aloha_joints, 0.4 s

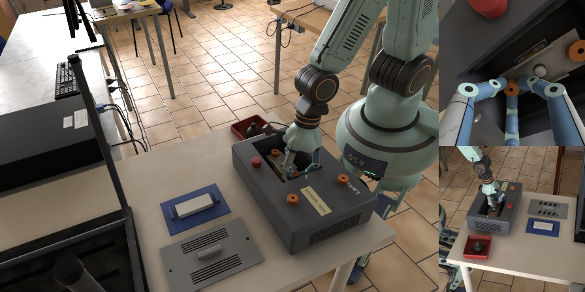R joints 11 2 136 15 20 152, 342 -59 74, 20 1 -98, -98 -6 -20, 19, tips 0 -18 146, 15 9 146, -15 9 146. Torso joints 138. Base. Camera 825 254 664, -46 -60 -65, -74 67 -9
[0.199, 0.027, 2.372, 0.258, 0.353, 2.655, 0.14, 0.000, -0.018, 0.146, 0.015, 0.009, 0.146, -0.015, 0.009, 0.146, 0.138, 0.000, 0.000, 0.000]

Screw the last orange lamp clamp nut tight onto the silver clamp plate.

[0.210, 0.025, 2.373, 0.310, 0.356, 2.517, 0.04, 0.000, -0.019, 0.146, 0.016, 0.009, 0.146, -0.016, 0.010, 0.146, 0.138, 0.000, 0.000, 0.000]
